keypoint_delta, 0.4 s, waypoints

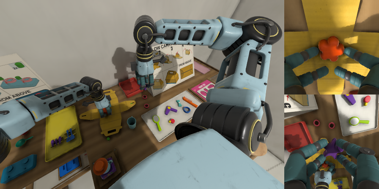R 8 323 333, 0 100 0, 31 0 -95, 15, tips 19 -15 129, 19 16 130, -19 18 130, -19 -20 131. L -209 521 310, 6 100 3, -31 -1 95, 44, tips 19 29 118, 19 -30 117, -19 -13 109, -19 13 109. Base. Head -38 50. Camera 525, 0 77 64, 100 0 0

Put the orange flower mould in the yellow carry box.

R500501502504500486495500513t499504498i500489496m500486495r500516495 L499505500492500530511501471t500515508i500488508m500481506r500519506 B500500500
